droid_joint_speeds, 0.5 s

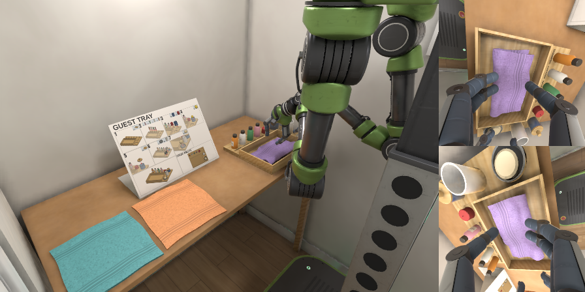R joints -1 -23 142 -11 -65 -164, 412 -239 131, 26 0 -97, -94 25 -25, 44, tips 0 -31 146, 12 30 146, -12 30 147. L joints -57 3 118 -46 -86 -130, 411 -85 131, 26 1 -97, 96 7 26, 44, tips 0 31 146, 12 -30 147, -12 -30 146. Torso joints 638. Base. Camera -175 792 677, 63 -59 -50, -69 -72 -2

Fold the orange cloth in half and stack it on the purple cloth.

[0.00, 0.00, 0.00, 0.00, 0.00, 0.00, 0.65, 0.000, 0.000, 0.000, 0.000, 0.000, 0.000, 0.000, 0.000, 0.000, 0.00, 0.00, 0.00, 0.00, 0.00, 0.00, 0.65, 0.000, 0.000, 0.000, 0.000, 0.000, 0.000, 0.000, 0.000, 0.000, 0.000, 0.000, 0.170, 0.003]
